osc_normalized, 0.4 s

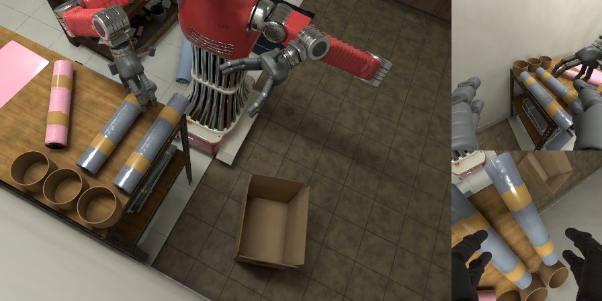R 547 -24 987, 21 33 -92, 43 81 39, 111, tips 18 -63 147, 18 63 147, -18 63 147, -18 -63 147. L 459 261 1113, 78 -53 -33, -54 -84 9, 126, tips 18 74 147, 18 -74 147, -18 -74 147, -18 74 147. Camera 950 414 1851, -39 -13 -91, -45 89 7

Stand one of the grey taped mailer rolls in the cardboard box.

[0.069, 0.171, -0.170, -0.281, -0.182, 0.292, -0.76, 0.000, 0.000, 0.000, 0.000, 0.000, 0.000, 0.000, 0.000, 0.000, 0.000, 0.000, 0.000, 0.000, 0.000, 0.000, 0.000, 0.000, 0.000, -1.00, 0.000, 0.000, 0.000, 0.000, 0.000, 0.000, 0.000, 0.000, 0.000, 0.000, 0.000, 0.000]
